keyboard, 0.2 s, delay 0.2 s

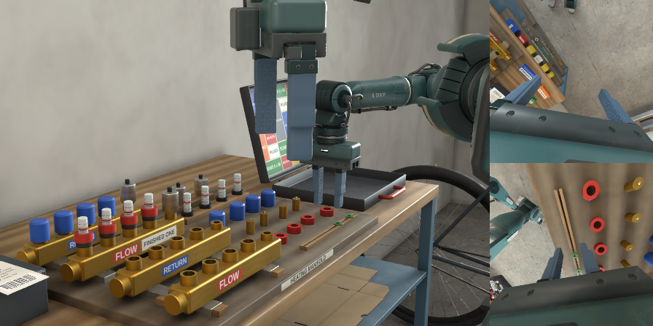R 167 388 1285, -1 100 0, -84 0 55, 34. L 33 118 607, 0 100 0, 20 0 -98, 110. Base. Camera 480, 0 24 97, 100 0 0

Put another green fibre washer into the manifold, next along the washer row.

R> d6 f6 w8
